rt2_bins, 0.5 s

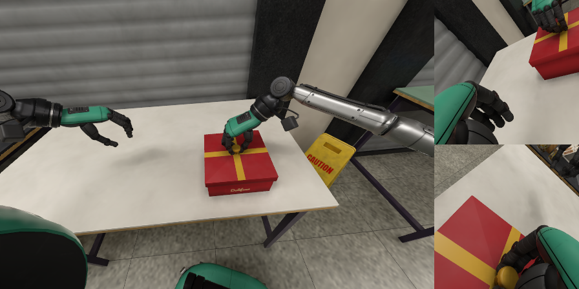R 473 58 930, 1 3 -100, -33 95 2, 13, tips 15 30 124, 21 59 126, 4 58 125, -13 52 121, -27 54 109. L 387 406 991, 19 -17 -97, -76 60 -25, 34, tips 15 -22 125, 21 -71 125, 4 -71 125, -12 -71 122, -28 -73 109. Base. Head 15 37. Camera 145 23 1283, 68 21 -71, 26 -97 -4

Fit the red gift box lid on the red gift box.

0 128 128 118 129 127 128 255 128 128 128 128 128 128 128 128 128 128 128 128 128 128 128 128 128 128 128 128 128 165 128 128 128 128 128 128 128 128 128 128 128 128 128 128 128 128 128 128 128 128
